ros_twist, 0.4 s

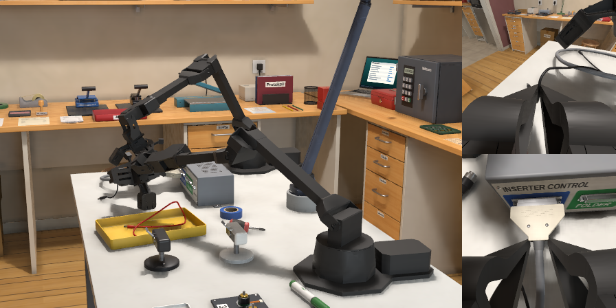R 383 -255 55, -50 -4 -87, -8 100 0, 23. L 518 -137 69, 45 -77 -45, -87 -48 -4, 2. Camera 574 1734 600, -20 -95 -24, -98 20 0

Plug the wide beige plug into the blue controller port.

right_twist: {linear: {x: -0.004, y: 0.004, z: 0.000}, angular: {x: 0.03, y: 0.00, z: 0.07}}
right_gripper: {position: 0.013}
left_twist: {linear: {x: 0.000, y: 0.000, z: 0.000}, angular: {x: 0.00, y: 0.00, z: 0.00}}
left_gripper: {position: 0.000}
